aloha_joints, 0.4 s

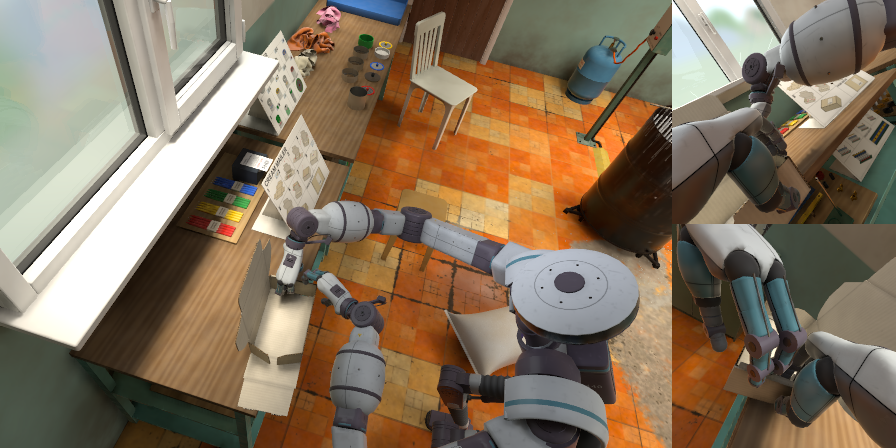R joints 98 32 -51 82 87 -81 -46, 830 -94 40, 1 -1 -100, 9 100 -1, 4, tips 19 37 152, 34 58 152, 6 65 152. L joints 103 35 -81 122 11 -62 70, 732 -99 79, 44 -25 -86, -76 40 -51, 68, tips 21 -14 153, 30 -103 155, 6 -103 154. Torso joints 269. Base. Camera 629 639 1328, 8 -64 -77, -95 -27 13
[1.797, 0.608, -1.409, 2.127, 0.191, -1.080, 1.222, 0.57, 0.021, -0.014, 0.153, 0.030, -0.103, 0.155, 0.006, -0.103, 0.154, 1.703, 0.558, -0.889, 1.429, 1.525, -1.413, -0.807, 0.03, 0.019, 0.037, 0.152, 0.034, 0.058, 0.152, 0.006, 0.065, 0.152, 0.269, 0.000, 0.000, 0.000]

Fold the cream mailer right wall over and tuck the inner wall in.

[1.797, 0.609, -1.427, 2.115, 0.182, -1.067, 1.236, 0.57, 0.022, -0.014, 0.153, 0.029, -0.103, 0.155, 0.006, -0.102, 0.154, 1.691, 0.554, -0.892, 1.417, 1.527, -1.406, -0.819, 0.00, 0.024, 0.064, 0.142, 0.029, 0.047, 0.146, 0.006, 0.060, 0.150, 0.268, 0.000, 0.000, 0.000]
